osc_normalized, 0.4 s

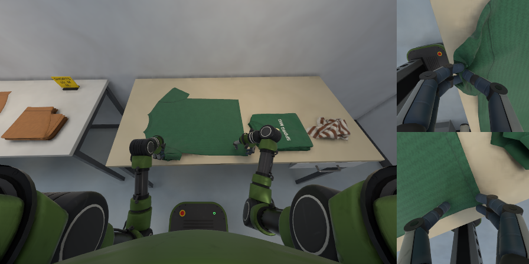R 466 -268 834, 0 0 -100, -37 -93 0, 47, tips 0 -33 146, 12 32 146, -12 32 146. L 420 208 872, 0 0 -100, 96 -27 0, 0, tips 0 6 142, 12 -6 144, -12 -5 143. Base. Head 0 57. Camera 102 0 1606, 54 0 -84, 0 -100 0

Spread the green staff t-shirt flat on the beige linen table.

[-0.032, 0.026, 0.000, 0.009, 0.005, 0.442, 0.25, 0.000, 0.000, 0.000, 0.000, 0.000, 0.000, 0.000, 0.000, 0.000, 0.000, 0.000, 0.000, 0.000, 0.000, 0.000, 1.00, 0.000, 0.000, 0.000, 0.000, 0.000, 0.000, 0.000, 0.000, 0.000, 0.000, 0.000, 0.000, 0.000, 0.000]
